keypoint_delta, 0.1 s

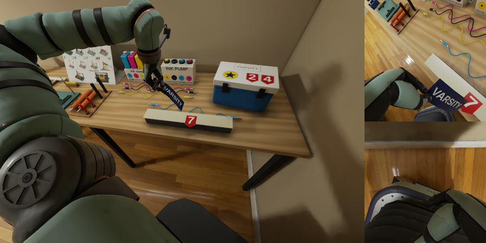R 168 943 -211, -46 45 76, 14 89 -44, 81, tips 13 -10 103, 18 89 104, 3 90 105. L -90 289 391, 49 86 -11, 85 -50 -18, 0, tips 14 -43 102, 14 -51 104, 6 -38 53. Base. Head 36 44. Camera 1347, -6 77 63, 100 8 0

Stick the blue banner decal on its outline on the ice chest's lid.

R500500500500500500500500500t500500500i500500500m500500500 L500500500504498499496502501t501489495i502512495m500500500 B501501498
